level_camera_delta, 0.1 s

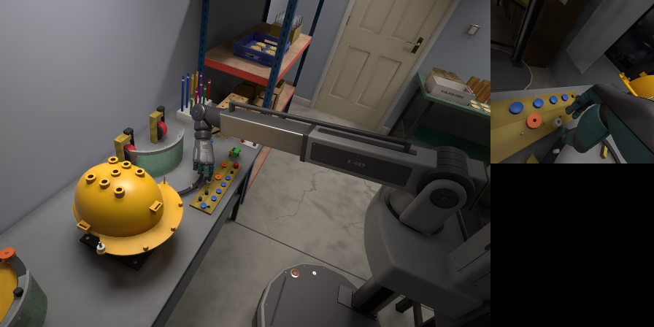R -17 726 750, 1 99 -10, 23 -10 -97, 26, tips 15 27 122, 24 68 123, 7 68 123, -8 31 78, -18 32 70. Base. Camera 782, 12 65 75, 98 -18 0

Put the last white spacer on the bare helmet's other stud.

R503503501501500500501t500500500i500499500m500500500r500499499l500500501 B500500500
